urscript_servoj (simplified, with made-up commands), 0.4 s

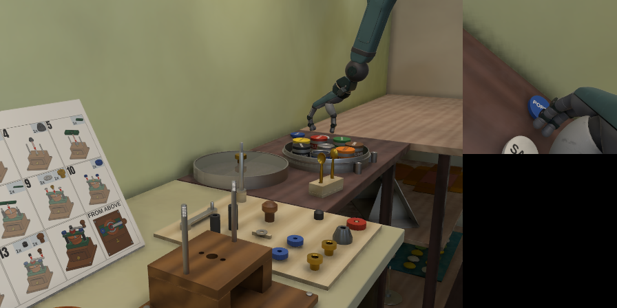R joints 13 68 95 -19 0, 632 -113 906, -1 0 -100, 98 -22 -1, 61, tips 15 9 124, 24 85 125, 7 84 125. Torso joints 864. Base. Camera 160 1484 1250, 45 -86 -26, -89 -46 -1
servoj([0.2200, 1.1792, 1.6572, -0.3326, 0.0036])
rq_move(94)
set_thumb([0.015, 0.009, 0.124])
set_index([0.024, 0.085, 0.125])
set_middle([0.007, 0.084, 0.125])
set_torso([0.864])
set_base([0.000, 0.000, 0.0000])

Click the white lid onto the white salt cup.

servoj([0.2265, 1.2022, 1.6364, -0.3395, 0.0011])
rq_move(95)
set_thumb([0.015, 0.008, 0.124])
set_index([0.024, 0.084, 0.125])
